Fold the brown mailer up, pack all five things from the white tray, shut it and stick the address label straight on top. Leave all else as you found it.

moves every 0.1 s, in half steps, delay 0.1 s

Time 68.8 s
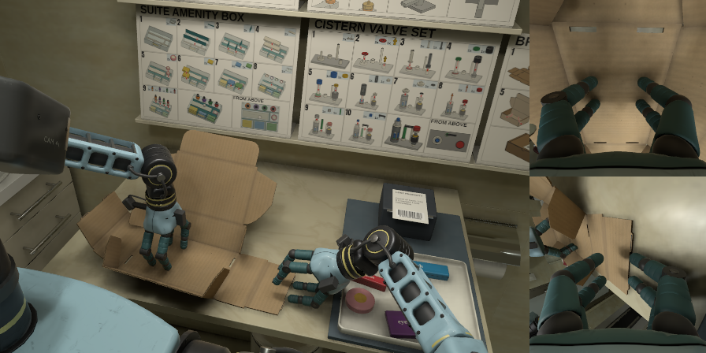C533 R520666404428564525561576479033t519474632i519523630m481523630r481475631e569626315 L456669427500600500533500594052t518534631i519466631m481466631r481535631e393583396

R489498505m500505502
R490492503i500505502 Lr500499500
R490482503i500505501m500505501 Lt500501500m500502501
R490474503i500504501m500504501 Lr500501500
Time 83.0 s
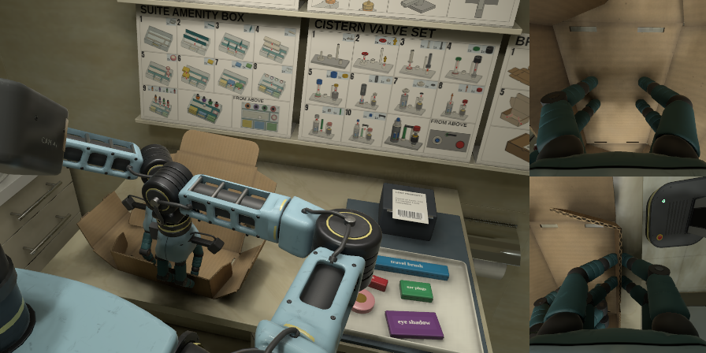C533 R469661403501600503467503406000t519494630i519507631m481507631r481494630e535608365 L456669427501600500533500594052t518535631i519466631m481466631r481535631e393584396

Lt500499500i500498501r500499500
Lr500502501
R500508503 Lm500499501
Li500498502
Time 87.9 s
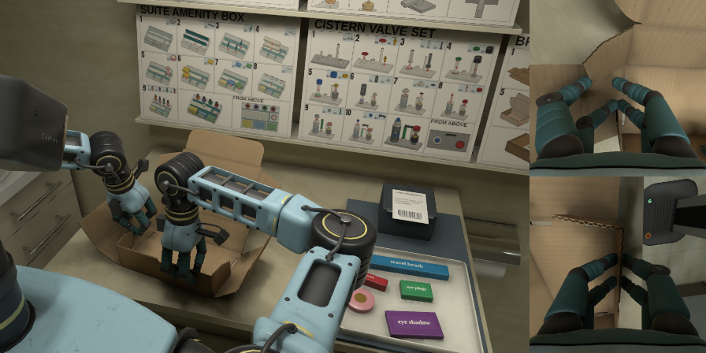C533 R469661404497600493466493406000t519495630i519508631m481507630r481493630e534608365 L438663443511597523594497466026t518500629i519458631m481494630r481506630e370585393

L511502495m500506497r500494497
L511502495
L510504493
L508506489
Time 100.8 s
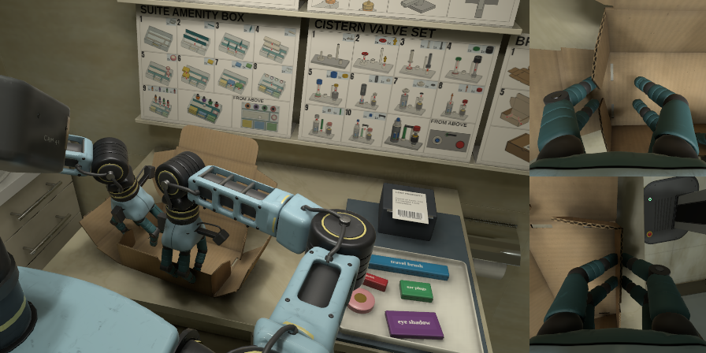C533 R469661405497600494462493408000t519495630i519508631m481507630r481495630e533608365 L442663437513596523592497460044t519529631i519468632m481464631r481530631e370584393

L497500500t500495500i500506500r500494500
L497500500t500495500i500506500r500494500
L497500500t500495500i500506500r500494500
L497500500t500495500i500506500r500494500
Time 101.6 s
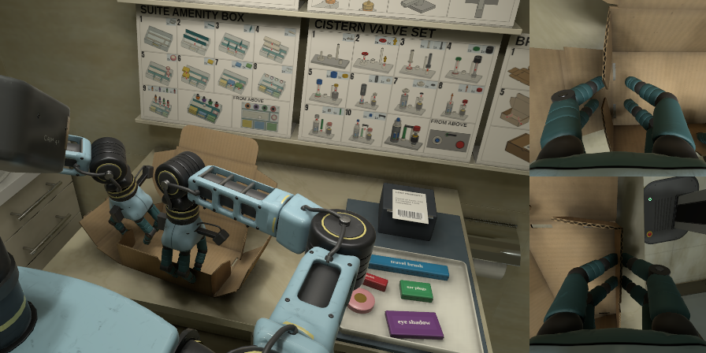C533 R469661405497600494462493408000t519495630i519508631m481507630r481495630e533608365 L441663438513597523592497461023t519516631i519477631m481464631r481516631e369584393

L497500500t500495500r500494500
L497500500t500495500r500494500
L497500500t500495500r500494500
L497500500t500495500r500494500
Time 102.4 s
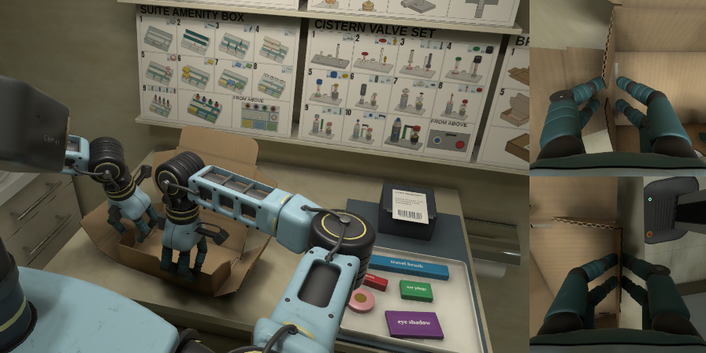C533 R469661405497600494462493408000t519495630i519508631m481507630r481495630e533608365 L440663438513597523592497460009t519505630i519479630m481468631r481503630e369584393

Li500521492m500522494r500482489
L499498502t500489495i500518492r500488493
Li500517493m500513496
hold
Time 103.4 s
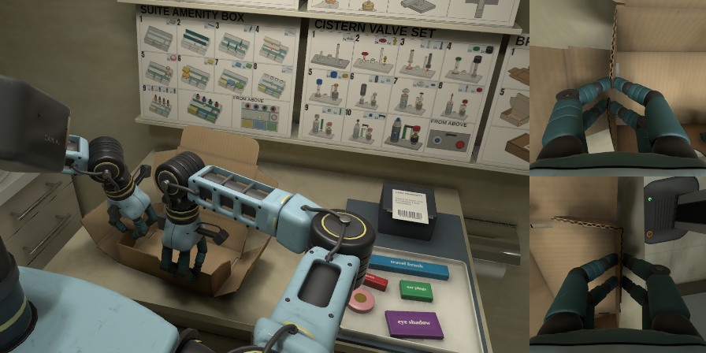C533 R469661405497600494462493408000t519495630i519508631m481507630r481495630e533608365 L440663438513596523592497461000t519500628i519486629m481479629r481494626e369584393

L505516486488500503500i500511495m500506498r500495497
L499524487484500505500t500495497i500510496m500505498r500496498
L497526490483500507500m500505499r500497499
L496528492483500507500t500495498i500509497m500504499
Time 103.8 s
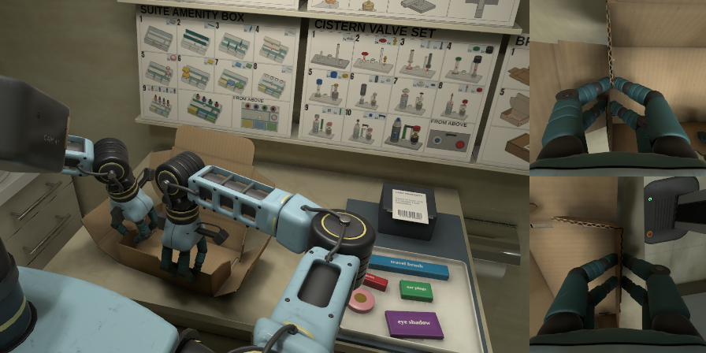C533 R469661405497600494462493408000t519495630i519508631m481507630r481495630e533608365 L441665436511598518592497461000t519500629i519486629m481478629r481494626e371585393

L497526493484500505500
L499524494488500503500t500495498i500508497m500503499
L499524494492500504500
L498522496m500501500
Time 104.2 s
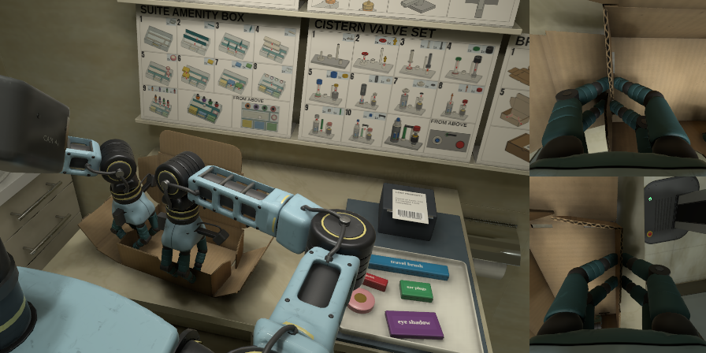C533 R469661405497600494462493408000t519495630i519507631m481507630r481495630e533608365 L440668435508599509592496461000t519500629i519486629m481479628r481495627e373588395

L498518499497500500500m500501501
hold
Lt500496498m500503501
hold
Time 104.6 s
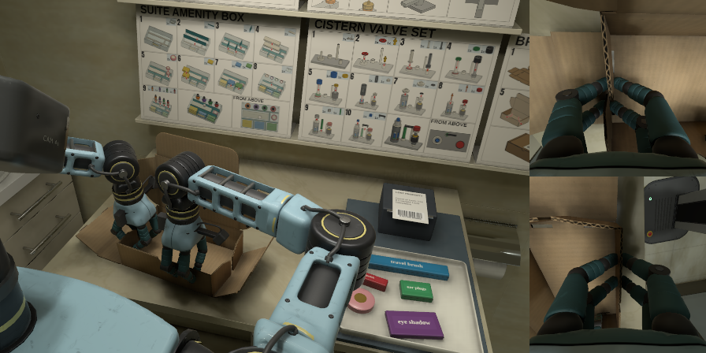C533 R469661405497600494462493408000t519495630i519507631m481507630r481495630e533608365 L440669435506600508592497461000t519500629i519486629m481479628r481494627e375588395

hold
Rt500511495i500481491m500483492r500516492
Rt500499500i500499500m500499500r500499500 L500514497
Rt500498500i500502500m500502500r500498500
Rt500496500i500504500m500504500r500496500
Rt500489500i500511499m500510499r500490500
Rt500486501i500513499m500514500r500487501
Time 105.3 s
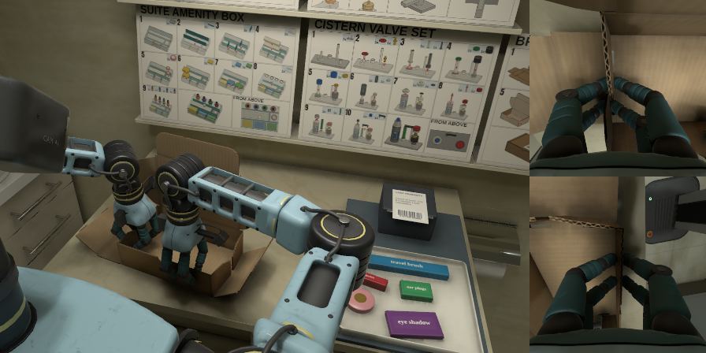C533 R469662406497600494462493408004t519491630i519511632m481511631r481491630e533609365 L440669435506600507592498461000t519500629i519486629m481479628r481495627e375588395

Rt500490501i500509500m500509501r500490501
Ri500504500
hold
hold
hold
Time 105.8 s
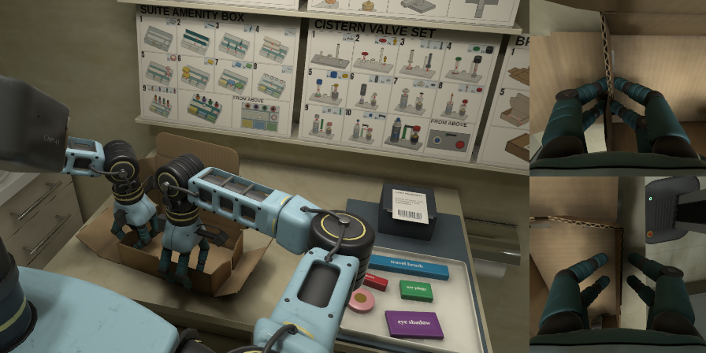C533 R469662406497600494462493408026t519479631i519521631m481521632r481480631e533609365 L440669435506600507592497461000t519500629i519486629m481479628r481495627e374588395

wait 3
R501492498t500495500i500504500m500504499r500495500
R500480497504500498500
R501458496508500496500
R502438494514502495500m500502500r500498500
R513428492516490495500t500489500i500511500m500511500r500488500
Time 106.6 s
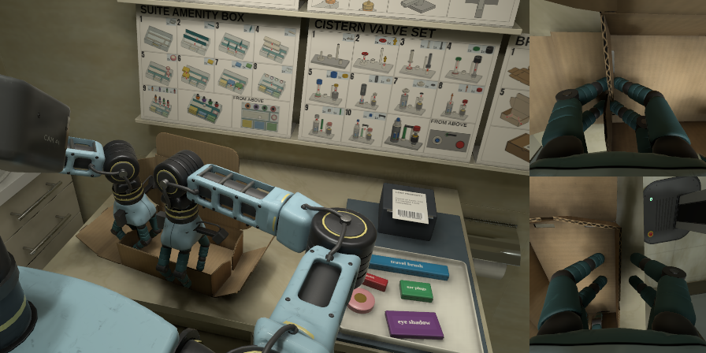C533 R469659405498600496462496408033t519475631i519525631m481525631r481476631e534607365 L440669435506600507592497461000t519500629i519486629m481479628r481495627e374588395

R530436490517468493500t500488500i500512500m500512500r500488500
R549448491516446492500t500491500m500510500
R563460491514430491500
R570466492511422491500
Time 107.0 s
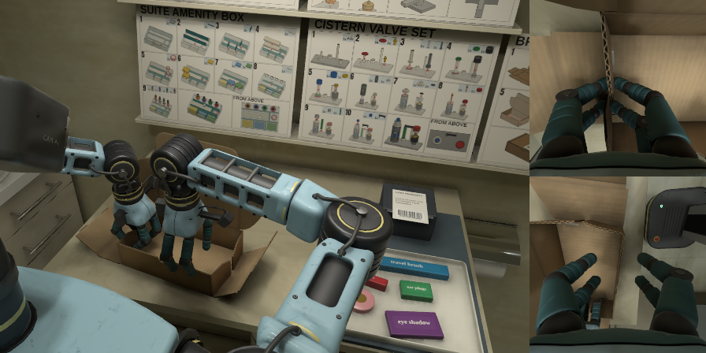C533 R474648404502600507477507403054t519464631i519535631m481535631r481465631e539601363 L440669435506600507592497461000t519500629i519486629m481479628r481495627e375588395

R574472494511418491500
R577478496513418492500t500505500i500495500m500495500r500505500
R577484499517418497500
R578490502519418504500t500505500i500495500m500495500r500505500
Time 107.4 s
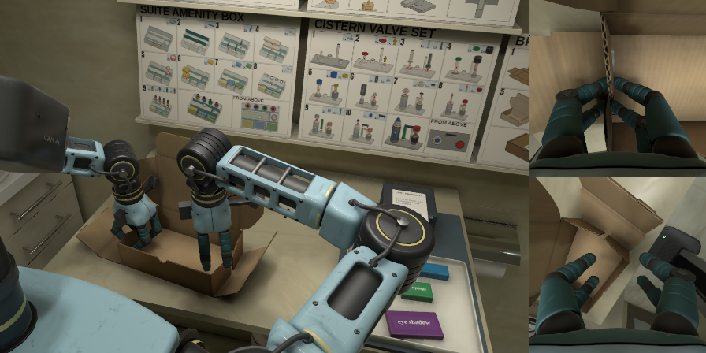C533 R486642403501599516525515404055t519464631i519536631m481536631r481464631e550599355 L440669435506600507592497461000t519500629i519486629m481479628r481495627e374588395

R578496505520420507500i500495500m500495500r500505500
R577498509520420510500t500510498i500484497m500484497r500516497
R575500512520420510500t500505499i500494499m500494499r500506499
R576504511522424511500t500499500i500503500m500502500r500497500
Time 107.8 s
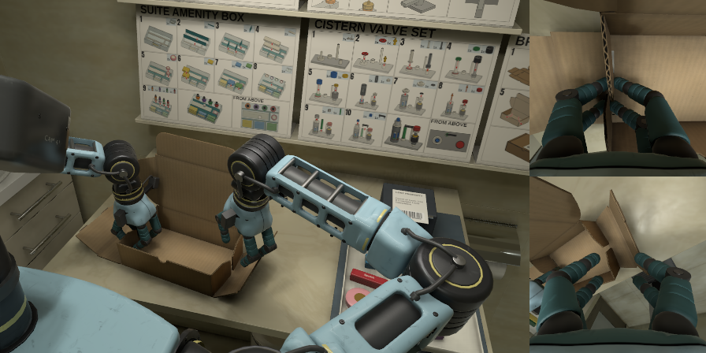C533 R500641404487596524566527429040t519471631i519527631m481528631r481473631e562602341 L440669435506600507592497461000t519500629i519486629m481479628r481495627e374588395

R578512505518434513500
R585526492513450517500
R592540478505472524500m500503501e528510417
R579542473499488522500 Le503504502
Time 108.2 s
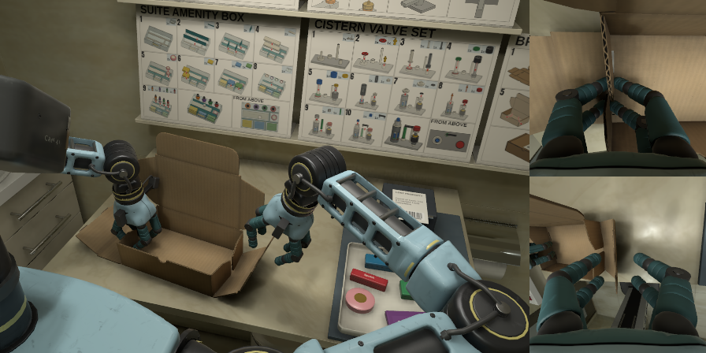C533 R513643405469592526585539464042t519471631i519529631m481529630r481471631e569606327 L440669435506600507592497461000t519500629i519486629m481479628r481495627e374588395

R549528481
R519510491499500504500
hold
R497500500500500500500
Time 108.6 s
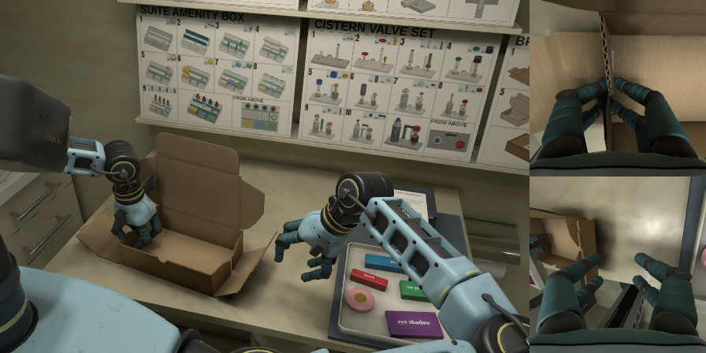C533 R523648402459588524583547469043t519470631i519530631m481530631r481470631e572606317 L441669435506600507592498461000t519501629i519486629m481479628r481494627e375588395

hold
hold
hold
R494530501495500504500t500502500i500497500m500496499r500503500 Lt500493496i500512495m500508499r500492495
R488558503491500509500t500506499i500491499m500491498r500509499 Li500513495m500509499r500491494
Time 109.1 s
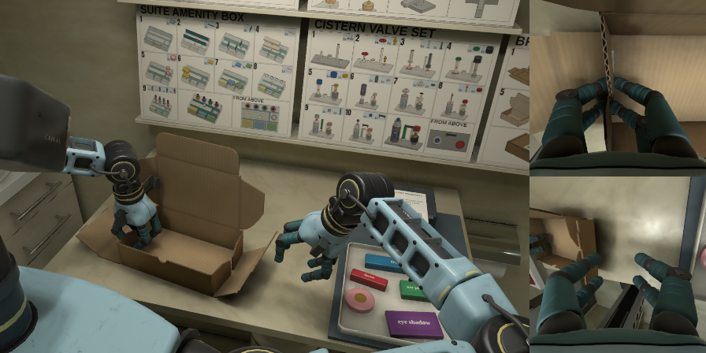C533 R523648402459588524582547469043t519470631i519530631m481530631r481470631e572606317 L440669435506600507592498461000t519500629i519486629m481479628r481494627e375588395

R477566508492500514500t500502500i500497500m500496500r500503500 Lt500492496m500509498
R465550514498500516500t500507499i500490498m500490498r500510498
R454528519503500517500t500498501i500503501m500503501r500497501
R446512523509500519500t500495501i500506501m500506501r500494501
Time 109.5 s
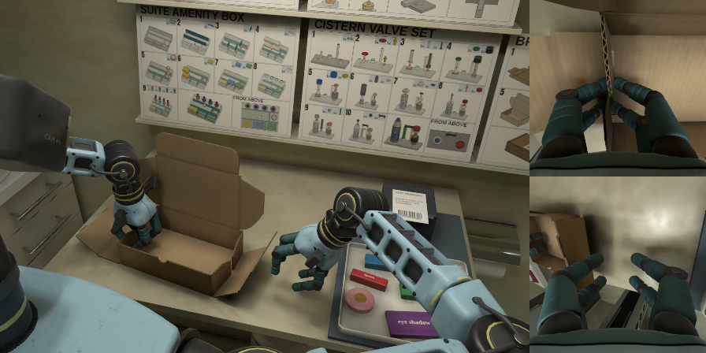C533 R520658403453586520579552467033t519475630i519524630m481524630r481476630e571610320 L440669435506600507592498461000t519500629i519486629m481479628r481494627e375588395

R442502525514500522500m500508501
R446494527518502526500
R461490536522508521500
R477488545524516515500t500495500i500505500m500505500r500495500
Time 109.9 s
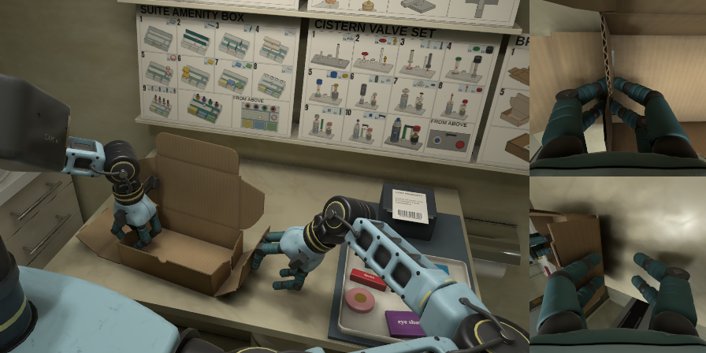C533 R510659407442578526572563471042t519470631i519529631m481529631r481471631e570613322 L440669435506600507592498461000t519500629i519486629m481479628r481494626e375588395

R490488552524522508500r500495500
R492486551524524505500r500495500
R485486541524524498500r500495500
R475486524523524492500t500497500i500504500m500504500r500493500
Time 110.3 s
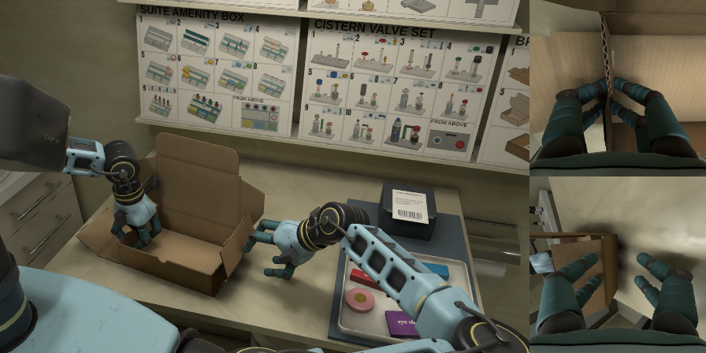C533 R507657416441569542564572473051t519466631i519533631m481533631r481468631e570614323 L440669435506600508592498461000t519500629i519486629m481479628r481494626e375588395

R468488514521524488500r500493500
R467490508518522489500r500494500
R467496508515520489500
R467500508514518488500t500505500i500495500m500495500r500503500
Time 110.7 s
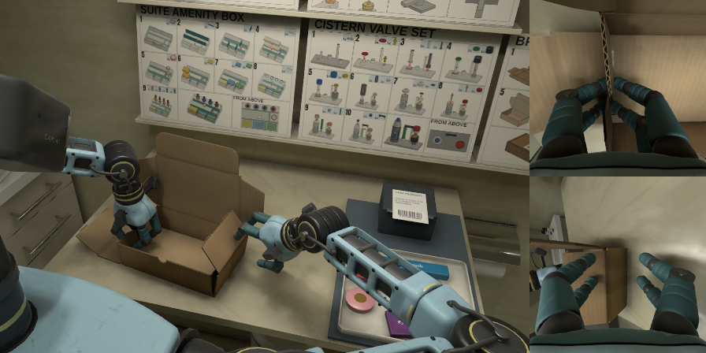C533 R503655420452566558565571473057t519463631i519536631m481536631r481462631e570614323 L440669435506600507592498461000t519500629i519486629m481479628r481494626e375588395

R461502509509514477500i500495500r500510500
R457502511504514468500t500505500i500495500m500495500r500511500
R458502514499512460500t500505500i500495500m500495500r500505500
R463504513497510456500t500505500i500495500m500495500r500505500
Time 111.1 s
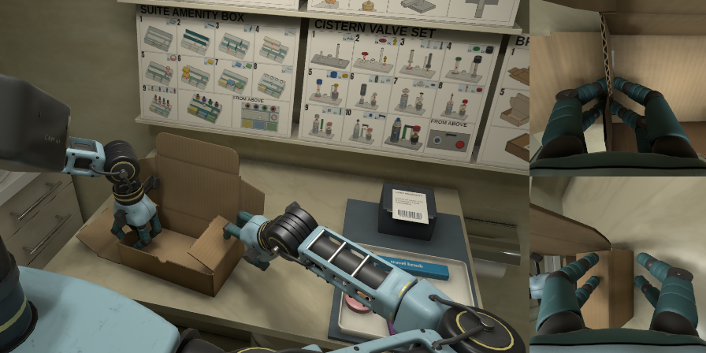C533 R497655422465567566570565471048t519468631i519533631m481532631r481467631e567615329 L440669435506600508592498461000t519500629i519486629m481479628r481494626e375588395

R470504510494508454500t500505500i500495500m500495500r500499500
R474508508491506454500t500502500m500498500r500503500
R481510506488504452500t500504498i500492498m500493498r500509498e449482574
R486512505487502453500r500509499e448478568
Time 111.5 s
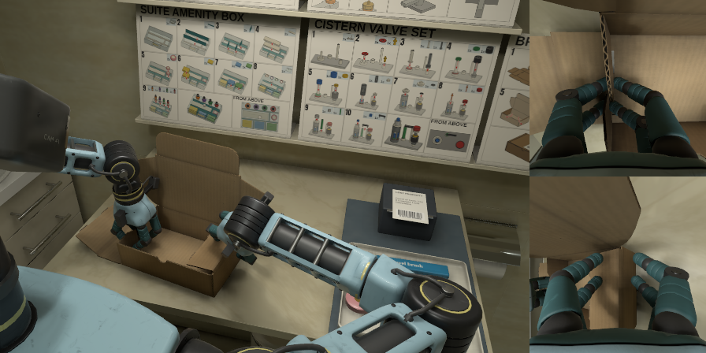C533 R492655424487575565583545466038t519473631i519527631m481528631r481469631e560615342 L440669435506600508592498461000t519500629i519486629m481479628r481494626e375588395

R492516501488502452500t500506499i500492498m500492498r500510499 L500508497497498498500
R497518498491502454500m500494499 L501502496496498499500
R501520496495502462500t500504500 L501496496493498500500
R505520494500502470500t500504499i500495499m500494499r500506499 L500492493493500500500
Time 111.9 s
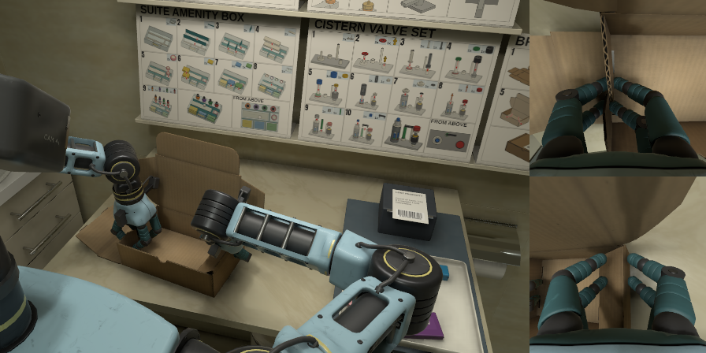C533 R491658424509579560591518462024t519479630i519519629m481521629r481478630e552612352 L440669435505600507592498461000t519500629i519486629m481479628r481494626e375588395

R506522492503502475500t500505499i500494499m500492499r500507499 L500492493
R506520492505502479500t500505499i500493498m500492498r500508498
R505516494505500484500t500505499i500493498m500492498r500509498
R504512495t500504499i500493498m500492498r500511497
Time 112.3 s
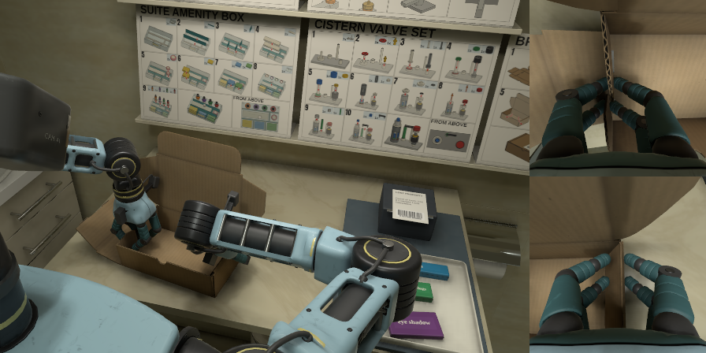C533 R492661424522576561592504461014t519484629i519515629m481516629r481481629e548612356 L440668434505600504592497461000t519500629i519486629m481479628r481494627e375588395

Rt500503499i500492498m500492498r500512497
R502510497500500497500t500503499i500492497m500492497r500513496
R501510496501500498500t500503499i500491497m500491497r500513496
R501510496504500498500t500503499i500490496m500490496r500515495
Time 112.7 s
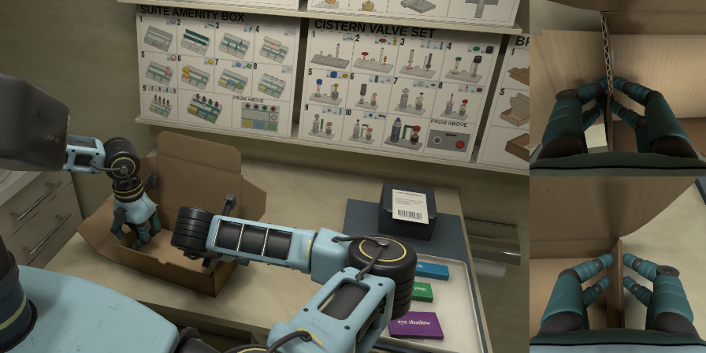C533 R492661423525574562592501461008t519488628i519512628m481513628r481482629e547612356 L440668434506600504592496461000t519500629i519486629m481479628r481494627e375588395

R499512494511500495500t500503499
R499514492519500491500
R499516492524500490500
R499516492524500490500r500512496
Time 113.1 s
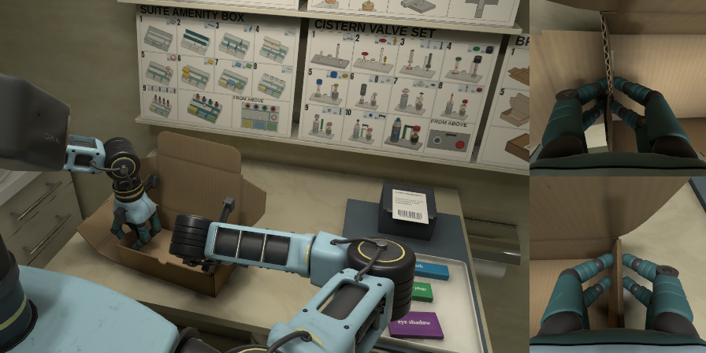C533 R492662423527569567592501461007t519489628i519512628m481512628r481484629e547613356 L440668434506600504592496461000t519500629i519486629m481479628r481494627e375588395

R499516492520500492500e496508502
R499514492517500493500t500503499r500510497e494500505
R497514493515500493500e491494509
R497516493512498494500r500511496e489494509
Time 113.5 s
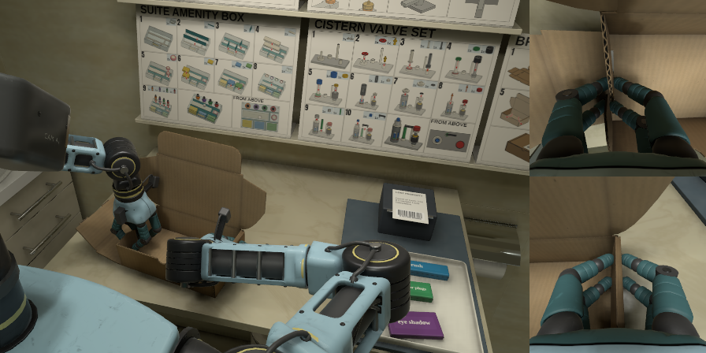C533 R492663422530559575592503461006t519489628i519511628m481512628r481485628e546614357 L440668434506600504592496461000t519500629i519486629m481479628r481494627e375588395

R497518493512498494500e489496509
R499518494512498494500e489496509
hold
R499518494
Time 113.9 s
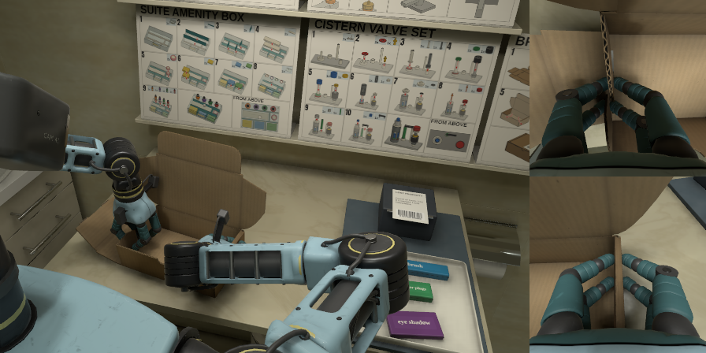C533 R492663422531557576592502461006t519489628i519511628m481512628r481489628e545611358 L440668434506600504592496461000t519500629i519486629m481479628r481494627e375587395

hold
hold
hold
hold
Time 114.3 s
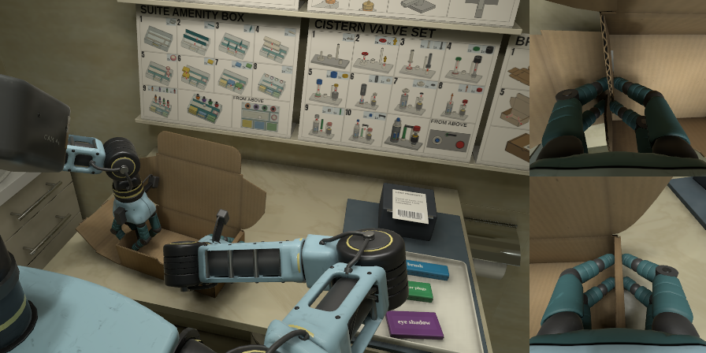C533 R492663422532557576592502460005t519490628i519511628m481512628r481491627e545611358 L440668434506600504592496461000t519500629i519486629m481479628r481494627e375588395

hold
Lt500493496m500510497
hold
hold
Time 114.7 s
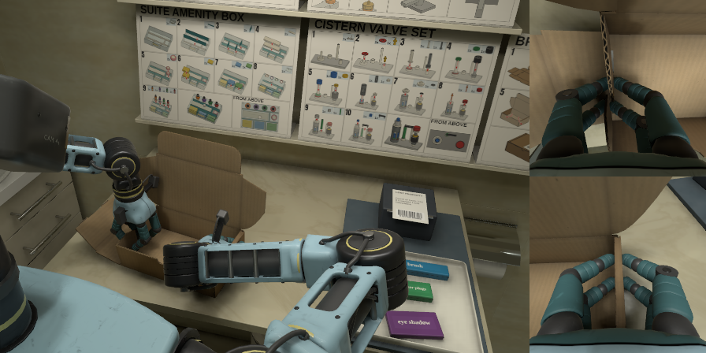C533 R492663422532557576592502460005t519490628i519511628m481512628r481491627e545611358 L440668434506600504592496461000t519500629i519486629m481479628r481494627e375588395

Rt500499500i500495498m500494498r500502499
R499518494514498495500t500498501i500497499m500497499r500499500e491502506
R499518494515498493500t500497501i500499500m500498500r500497501e490500507
R499518494515496493500t500497501i500500499m500499500r500497501e489492509
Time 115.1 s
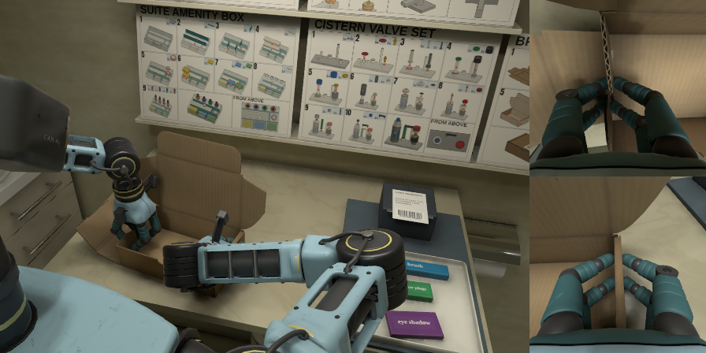C533 R492663422532557576592502460007t519488628i519512628m481513628r481490627e544611359 L440668434506600504592496461000t519500629i519486629m481480628r481494627e375588395

R499518494515496493500t500497501i500501500m500500501r500496501
hold
Rm500500499r500497501
Rt500502500i500497500m500496499r500501501
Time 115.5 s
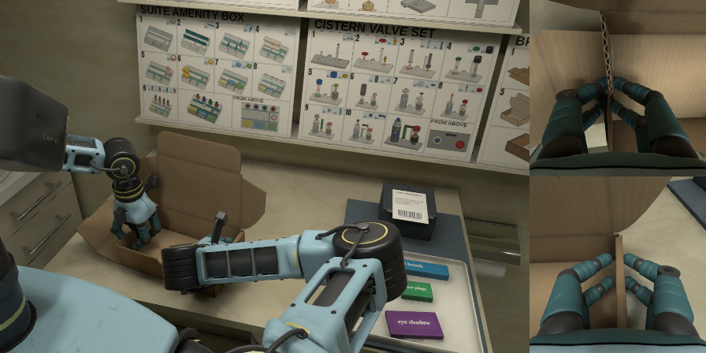C533 R492663422532556577592502461013t519485629i519514629m481515630r481487628e544608359 L440668434506600504592496461000t519500629i519486629m481480628r481494627e375588395

Rm500496499
Ri500497500m500497500r500501500
hold
Rt500497501i500501500m500501500r500497501
Rt500488502i500510501m500509501r500489502e490498507
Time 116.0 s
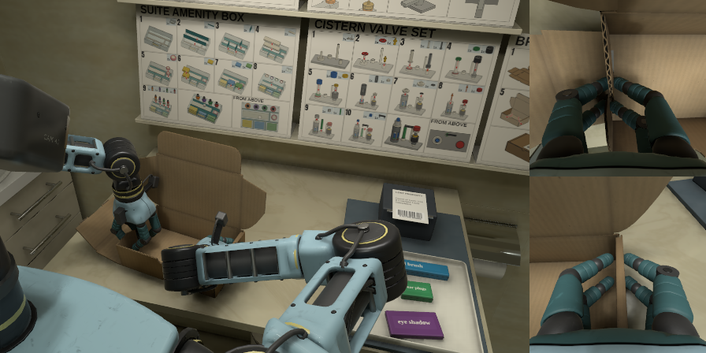C533 R492663422532555577592502461011t519487629i519514630m481515630r481487629e544608359 L440668434506600504592496461000t519500629i519486629m481480628r481494627e375588395

R502516494511498495500t500481501i500518501m500517501r500481502
Rt500483501i500518501m500517501r500482501e490494507
R504512495509500494500
R505506496506500495500i500506500
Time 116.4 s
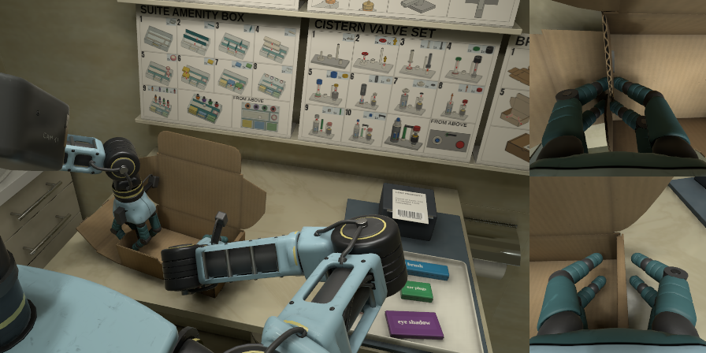C533 R491663422531556577592502461042t519470631i519528631m481528631r481472631e543606360 L440668434506600504592496461000t519500629i519486629m481480628r481494627e375587395

R504494498500500497500
R503480500490498500500
R503466500481498506500 Lt499494497r500490493
R501456496472500512500
